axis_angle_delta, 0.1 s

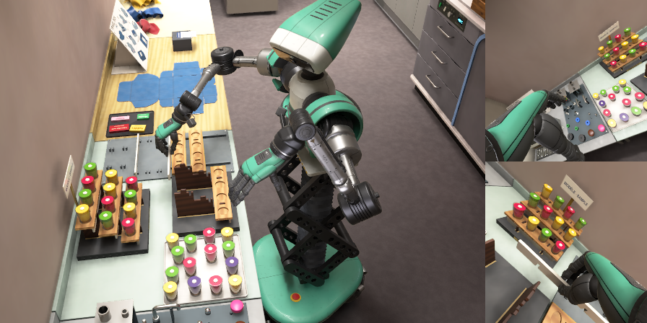R 529 -110 174, -1 0 -100, 100 5 -1, 1, tips 15 38 125, 21 55 126, 4 53 125, -13 49 122, -28 50 109. L 345 488 466, 0 0 -100, -100 0 0, 96, tips 15 12 123, 21 -106 124, 4 -106 125, -13 -107 122, -28 -104 102. Base. Camera 564 1362 1297, -16 -76 -63, -97 23 -2

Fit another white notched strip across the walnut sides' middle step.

right position: -3.1 4.0 1.3; rotation: 0.04 0.89 0.45 0.2; gripper: 0.0; thumb: 0.1 1.6 -0.6; index: -0.1 -1.0 -0.4; middle: 0.0 -0.1 -0.1; ring: 0.1 -0.4 -0.1; little: 0.0 0.0 0.0
left position: 0.0 0.0 0.0
base: 0.0 0.0 0.0
